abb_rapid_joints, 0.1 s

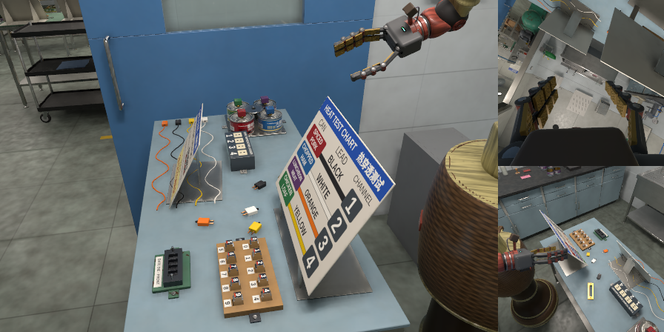R joints 54 -9 30 128 83 69 3, 449 -134 1260, 80 48 -37, -60 65 -47, 91. Torso joints 351. Base. Camera 274 880 1566, 36 -77 -52, -91 -40 -4
MoveAbsJ [53.8,-9.3,30.3,128.1,82.9,69.1,3.0], vmax, fine, tool0;
g_MoveTo 91.0;
Set_torso [350.6];
Set_base [0.0,0.0,0.0];

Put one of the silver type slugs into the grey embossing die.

MoveAbsJ [44.2,-11.3,24.4,125.9,76.7,63.3,14.2], vmax, fine, tool0;
g_MoveTo 51.1;
